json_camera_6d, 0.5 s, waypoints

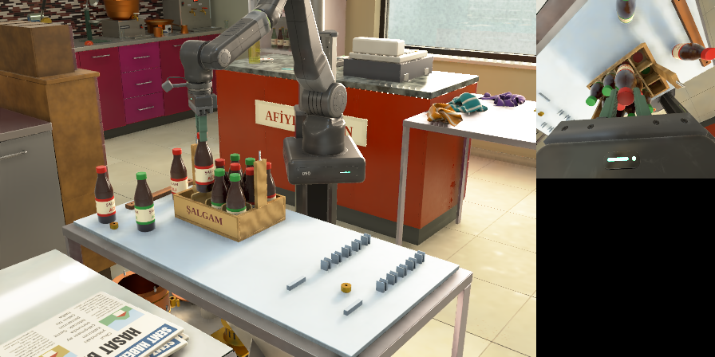R -186 -122 1645, 1 94 34, -31 -32 90, 27. Base. Camera 724, -2 -94 -34
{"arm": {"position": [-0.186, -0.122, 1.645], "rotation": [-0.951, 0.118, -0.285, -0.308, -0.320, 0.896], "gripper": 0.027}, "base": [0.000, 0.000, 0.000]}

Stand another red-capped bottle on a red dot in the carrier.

{"arm": {"position": [-0.186, -0.081, 1.660], "rotation": [-0.951, 0.117, -0.286, -0.308, -0.329, 0.893], "gripper": 0.000}, "base": [0.000, 0.000, 0.000]}
